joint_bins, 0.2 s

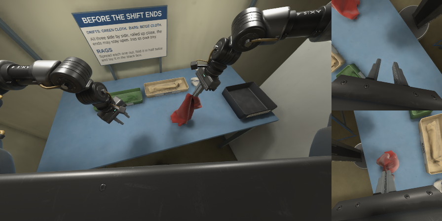R joints 113 36 -114 115 -56 19 71, 475 -171 257, -6 30 -95, 98 19 0, 2. L joints 91 41 -98 133 -72 -5 50, 397 194 172, 2 -21 -98, -76 63 -15, 33. Torso joints 838. Base. Head -3 57. Camera 120 -4 671, 54 -3 -84, -5 -100 0

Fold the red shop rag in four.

121 135 121 124 131 122 114 0 131 114 118 121 130 125 122 77 130 128 128 128 128 128
